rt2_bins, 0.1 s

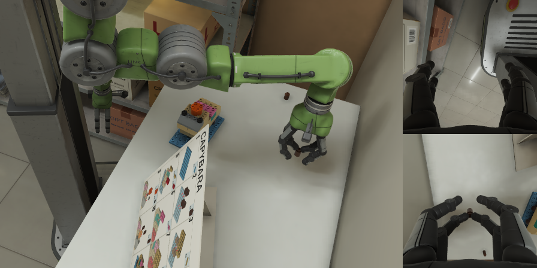R 514 -242 949, -6 -13 -99, -91 41 0, 26, tips 18 -21 147, 18 21 147, -18 10 144, -18 -10 144. L -25 261 525, -8 13 -99, -1 -99 -13, 126, tips 18 74 147, 18 -74 147, -18 -74 147, -18 74 147. Base. Camera 172 -843 1815, 10 61 -79, 99 -8 6

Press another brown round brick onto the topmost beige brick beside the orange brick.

0 119 136 131 128 128 146 202 128 128 128 128 128 128 128 128 128 128 128 128 128 128 128 128 128 128 0 128 128 128 128 128 128 128 128 128 128 128 128 128 128 128
